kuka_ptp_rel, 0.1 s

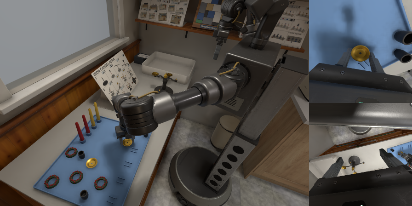R joints 153 3 -84 124 -47 53 -138, 211 15 462, 0 0 -100, -26 97 0, 110. L joints 89 71 -118 105 -62 -8 -88, 398 505 33, 0 0 -100, -51 -86 0, 52. Torso joints 764. Base. Camera 0 866 766, 43 -64 -64, -79 -61 8

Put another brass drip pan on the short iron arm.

R: PTP_REL {A1 -0.03, A2 0.00, A3 -0.08, A4 -0.05, A5 -0.03, A6 0.00, A7 -0.11}
L: PTP_REL {A1 1.10, A2 -0.37, A3 0.80, A4 2.17, A5 -1.95, A6 0.00, A7 2.59}
L: GRIP(42.6)
